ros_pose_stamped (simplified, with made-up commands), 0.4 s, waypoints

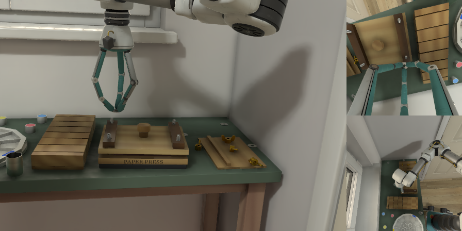R 484 -218 100, 1 0 -100, 55 83 0, 10, tips 0 -11 199, 10 6 200, -10 6 200. Base. Camera -451 -381 380, 95 2 -30, 4 -100 5
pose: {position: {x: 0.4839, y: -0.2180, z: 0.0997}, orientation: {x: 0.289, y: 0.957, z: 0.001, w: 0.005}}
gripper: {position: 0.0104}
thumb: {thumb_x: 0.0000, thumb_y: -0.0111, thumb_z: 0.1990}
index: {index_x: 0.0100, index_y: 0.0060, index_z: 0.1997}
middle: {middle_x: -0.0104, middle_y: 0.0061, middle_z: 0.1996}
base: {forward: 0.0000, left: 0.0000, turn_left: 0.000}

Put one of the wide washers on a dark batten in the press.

pose: {position: {x: 0.4768, y: -0.2099, z: 0.1014}, orientation: {x: 0.281, y: 0.960, z: 0.003, w: -0.001}}
gripper: {position: 0.0000}
thumb: {thumb_x: 0.0000, thumb_y: -0.0052, thumb_z: 0.1972}
index: {index_x: 0.0020, index_y: 0.0012, index_z: 0.1964}
middle: {middle_x: -0.0025, middle_y: 0.0011, middle_z: 0.1964}
base: {forward: -0.0001, left: 0.0001, turn_left: 0.000}
